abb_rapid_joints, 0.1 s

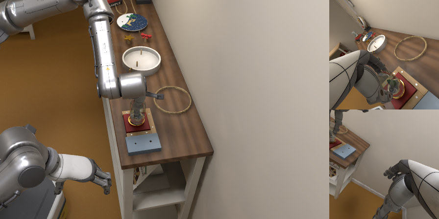R joints 63 77 -35 110 -97 78 -152, 571 -255 204, 0 0 -100, 94 34 0, 104, tips 9 -10 133, 25 112 135, 7 113 135, -11 113 131. L joints 114 35 -111 94 111 -97 166, 638 144 112, -3 0 -100, 14 -99 0, 50, tips 13 -17 134, 26 -83 135, 7 -83 135, -11 -46 60. Torso joints 619. Camera 793 -674 995, -5 68 -73, 98 16 8
T_ROB_R: MoveAbsJ [63.0,76.7,-35.1,109.9,-97.2,78.1,-152.1], vmax, fine, tool0;
T_ROB_R: g_MoveTo 103.7;
T_ROB_R: Set_thumb [8.8,-10.0,133.1];
T_ROB_R: Set_index [24.9,112.2,134.9];
T_ROB_R: Set_middle [6.5,112.7,135.3];
T_ROB_R: Set_ring [-11.4,113.1,131.3];
T_ROB_L: MoveAbsJ [114.4,35.2,-111.0,94.3,111.5,-96.7,166.0], vmax, fine, tool0;
T_ROB_L: g_MoveTo 50.4;
T_ROB_L: Set_thumb [13.0,-16.6,134.0];
T_ROB_L: Set_index [25.8,-83.0,135.3];
T_ROB_L: Set_middle [6.5,-83.3,135.3];
T_ROB_L: Set_ring [-10.7,-46.3,60.1];
Set_torso [619.0];

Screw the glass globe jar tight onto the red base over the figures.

T_ROB_R: MoveAbsJ [63.0,76.6,-35.2,109.8,-97.3,78.1,-152.1], vmax, fine, tool0;
T_ROB_L: MoveAbsJ [114.4,33.5,-112.6,91.5,113.3,-96.7,163.0], vmax, fine, tool0;
T_ROB_L: g_MoveTo 36.0;
T_ROB_L: Set_thumb [15.0,-37.7,130.0];
T_ROB_L: Set_index [24.7,-72.2,133.6];
T_ROB_L: Set_middle [6.9,-73.0,132.5];
T_ROB_L: Set_ring [-10.7,-46.1,60.0];
